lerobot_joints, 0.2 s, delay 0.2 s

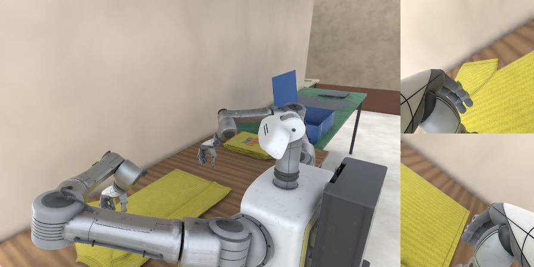R joints 79 87 -67 118 -106 67 -124, 559 -290 123, 0 0 -100, 100 0 0, 38, tips 14 24 134, 25 77 135, 6 78 135, -11 78 131. L joints 91 62 -83 104 -115 73 -101, 647 184 81, 0 0 -100, -98 -20 0, 41, tips 14 -22 134, 25 -80 136, 6 -77 136, -11 -78 131. Torso joints 567. Base. Camera -167 623 741, 60 -71 -36, -77 -64 -2
{"right_j1.pos": 79.0, "right_j2.pos": 86.8, "right_j3.pos": -67.4, "right_j4.pos": 118.3, "right_j5.pos": -106.3, "right_j6.pos": 66.7, "right_j7.pos": -124.1, "right_grip.pos": 36, "right_thumb_x.pos": 14.1, "right_thumb_y.pos": 23.6, "right_thumb_z.pos": 134.2, "right_index_x.pos": 24.7, "right_index_y.pos": 77.4, "right_index_z.pos": 135.1, "right_middle_x.pos": 6.3, "right_middle_y.pos": 77.9, "right_middle_z.pos": 135.0, "right_ring_x.pos": -11.2, "right_ring_y.pos": 77.9, "right_ring_z.pos": 131.1, "left_j1.pos": 91.5, "left_j2.pos": 62.2, "left_j3.pos": -82.9, "left_j4.pos": 103.6, "left_j5.pos": -114.9, "left_j6.pos": 72.8, "left_j7.pos": -101.3, "left_grip.pos": 39, "left_thumb_x.pos": 13.8, "left_thumb_y.pos": -21.7, "left_thumb_z.pos": 134.3, "left_index_x.pos": 24.7, "left_index_y.pos": -80.3, "left_index_z.pos": 135.9, "left_middle_x.pos": 6.5, "left_middle_y.pos": -77.3, "left_middle_z.pos": 135.6, "left_ring_x.pos": -11.2, "left_ring_y.pos": -77.7, "left_ring_z.pos": 131.4, "t1.pos": 566.8, "forward.pos": 0.0, "left.pos": 0.0, "turn_left.pos": 0.0}

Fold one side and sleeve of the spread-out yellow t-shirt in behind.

{"right_j1.pos": 79.0, "right_j2.pos": 86.8, "right_j3.pos": -67.4, "right_j4.pos": 118.3, "right_j5.pos": -106.3, "right_j6.pos": 66.7, "right_j7.pos": -124.1, "right_grip.pos": 37, "right_thumb_x.pos": 14.3, "right_thumb_y.pos": 23.2, "right_thumb_z.pos": 133.8, "right_index_x.pos": 24.7, "right_index_y.pos": 77.7, "right_index_z.pos": 135.0, "right_middle_x.pos": 6.3, "right_middle_y.pos": 78.5, "right_middle_z.pos": 134.9, "right_ring_x.pos": -11.2, "right_ring_y.pos": 77.9, "right_ring_z.pos": 131.0, "left_j1.pos": 90.0, "left_j2.pos": 62.7, "left_j3.pos": -83.7, "left_j4.pos": 106.1, "left_j5.pos": -117.2, "left_j6.pos": 73.9, "left_j7.pos": -96.7, "left_grip.pos": 29, "left_thumb_x.pos": 14.3, "left_thumb_y.pos": -25.3, "left_thumb_z.pos": 134.1, "left_index_x.pos": 24.7, "left_index_y.pos": -76.5, "left_index_z.pos": 135.6, "left_middle_x.pos": 6.5, "left_middle_y.pos": -76.6, "left_middle_z.pos": 134.4, "left_ring_x.pos": -11.2, "left_ring_y.pos": -77.5, "left_ring_z.pos": 131.4, "t1.pos": 566.8, "forward.pos": 0.1, "left.pos": 0.1, "turn_left.pos": 0.0}
